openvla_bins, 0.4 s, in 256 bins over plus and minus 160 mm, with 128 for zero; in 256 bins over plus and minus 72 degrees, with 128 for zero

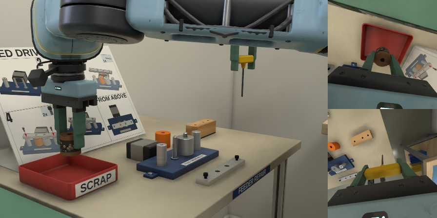R 233 -127 1103, -1 98 18, 70 -13 71, 79. L -186 62 746, -1 98 19, -81 -12 58, 40. Base. Camera 289, 0 -98 -19

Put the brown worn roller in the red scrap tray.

128 128 128 128 128 128 161 128 132 129 128 128 128 2 128 128 128
